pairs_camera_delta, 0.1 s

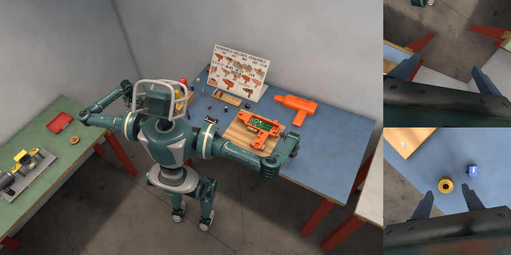R 550 180 1556, 13 59 80, 84 -49 23, 60. L -370 -133 1807, 13 58 80, -93 -20 29, 110. Base. Camera 1471, -12 -59 -80

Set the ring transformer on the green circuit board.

R: position x=-1 y=+3 z=+7 | base forward=+0 left=+0 turn_left=+0.0
